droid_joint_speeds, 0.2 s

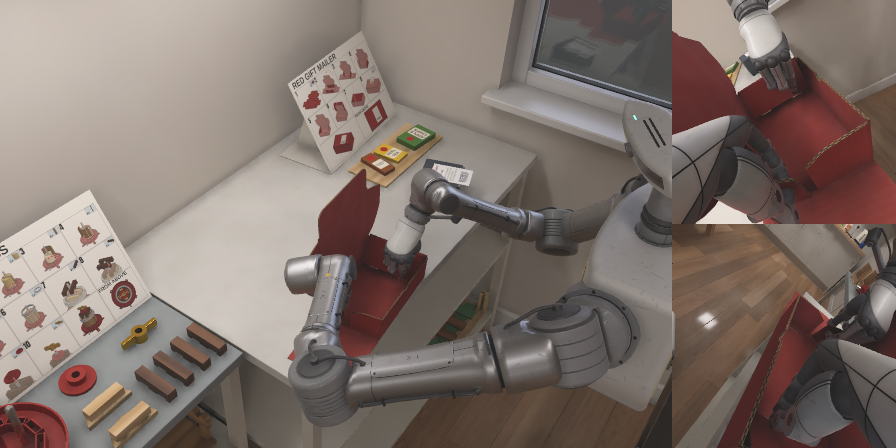R joints 29 26 -27 110 57 -91 -39, 574 -120 43, 10 -12 -99, 3 99 -12, 0, tips 17 44 134, 18 56 136, 7 47 75, -11 44 66. L joints 58 45 -69 97 88 -49 -23, 619 82 40, -8 -1 -100, -20 98 1, 0, tips 18 -40 124, 21 -54 122, 7 -50 67, -11 -47 60. Torso joints 764. Base. Camera -31 1006 1257, 45 -62 -64, -81 -59 1

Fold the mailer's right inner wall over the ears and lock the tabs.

[0.11, -0.02, 0.16, -0.30, 0.44, -0.13, 0.01, 1.00, 0.000, 0.000, 0.000, 0.001, 0.007, 0.003, 0.000, 0.005, -0.007, 0.000, 0.000, 0.000, 0.00, 0.00, 0.00, -0.01, 0.00, 0.00, 0.00, 1.00, 0.000, 0.000, 0.000, 0.000, 0.000, 0.000, 0.000, 0.000, 0.000, 0.000, 0.000, 0.000, 0.000, 0.000, 0.000, 0.00]
